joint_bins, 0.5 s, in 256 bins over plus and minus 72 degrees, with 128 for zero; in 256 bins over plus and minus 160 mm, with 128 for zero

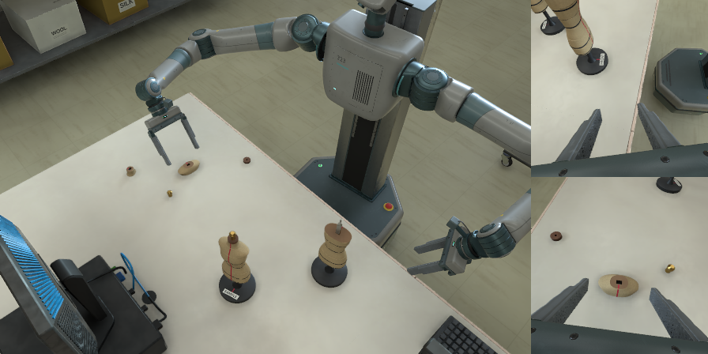R joints 51 64 -48 86 -72 79 -68, 606 -394 790, 9 60 -79, 99 -14 0, 114. L joints 80 88 -85 101 -59 72 -71, 487 488 853, 13 -54 -83, -97 -24 0, 67. Torso joints 585. Base. Camera 1288 579 2048, -49 -41 -77, -65 76 0

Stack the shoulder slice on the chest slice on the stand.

128 128 128 128 128 128 128 228 128 128 128 128 128 128 128 134 128 128 128 128
